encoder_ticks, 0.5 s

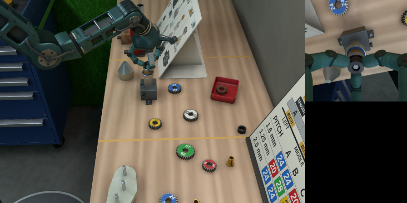R joints -1 25 80 12 -67 161, 583 33 134, -1 0 -100, -95 -33 0, 22, tips 0 -20 136, 16 9 137, -17 10 137. Torso joints 841. Base. Camera 182 -833 858, 32 66 -68, 89 -46 -3
2034,2331,2961,2189,1282,3884,22,0,-20,136,16,9,137,-17,10,137,841,0,0,2048

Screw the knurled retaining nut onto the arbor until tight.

2095,2453,2748,2495,1016,3192,32,0,-25,136,20,12,136,-21,12,136,841,0,0,2048
